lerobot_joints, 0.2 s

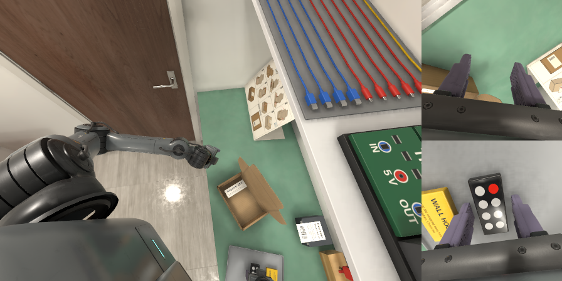R joints -33 25 -10 99 -28 -58 9, 172 -285 17, 0 0 -100, -62 78 0, 57. L joints -2 45 -41 113 -20 -63 0, 381 225 160, 43 3 -90, 87 26 42, 59. Torso joints 741. Base. Camera 199 43 970, 26 29 -92, 75 -67 0
{"right_j1.pos": -32.9, "right_j2.pos": 25.1, "right_j3.pos": -10.4, "right_j4.pos": 99.0, "right_j5.pos": -28.0, "right_j6.pos": -57.7, "right_j7.pos": 8.7, "right_grip.pos": 60, "left_j1.pos": -1.6, "left_j2.pos": 44.7, "left_j3.pos": -41.0, "left_j4.pos": 113.1, "left_j5.pos": -20.4, "left_j6.pos": -63.4, "left_j7.pos": 0.1, "left_grip.pos": 63, "t1.pos": 741.1, "forward.pos": 0.0, "left.pos": 0.0, "turn_left.pos": 0.0}

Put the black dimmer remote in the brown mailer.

{"right_j1.pos": -32.9, "right_j2.pos": 25.1, "right_j3.pos": -10.4, "right_j4.pos": 99.0, "right_j5.pos": -28.0, "right_j6.pos": -57.8, "right_j7.pos": 8.7, "right_grip.pos": 34, "left_j1.pos": -1.6, "left_j2.pos": 44.6, "left_j3.pos": -41.0, "left_j4.pos": 113.1, "left_j5.pos": -20.4, "left_j6.pos": -63.4, "left_j7.pos": 0.1, "left_grip.pos": 63, "t1.pos": 741.2, "forward.pos": 0.0, "left.pos": 0.0, "turn_left.pos": 0.0}
